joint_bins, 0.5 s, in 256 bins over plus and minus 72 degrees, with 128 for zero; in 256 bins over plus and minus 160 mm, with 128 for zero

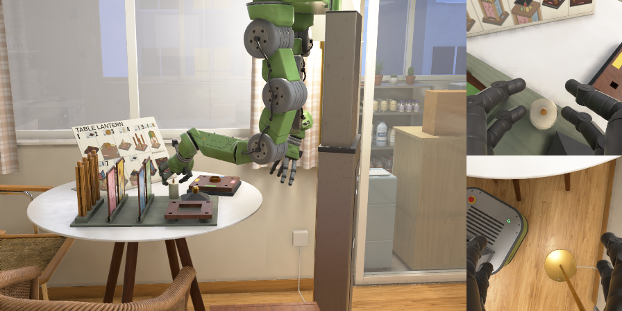R joints 89 -54 57 83 158 118 110, 158 -363 767, 30 18 -94, 52 -86 0, 126, tips 18 -74 147, 18 74 147, -18 74 147, -18 -74 147. L joints -20 -20 28 86 36 -60 78, 506 -29 820, 54 -49 -68, -66 -75 0, 44, tips 18 31 146, 18 -29 146, -18 -29 146, -18 29 146. Torso joints 741. Base. Camera -265 1619 1295, 30 -93 -21, -95 -30 0

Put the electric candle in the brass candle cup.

128 128 128 128 128 128 128 255 128 128 128 128 128 128 128 128 128 128 128 128 128 129 126 126 128 131 126 102 128 128 128 128 128 129 128 132 128 128 125 129 128 128 128 128
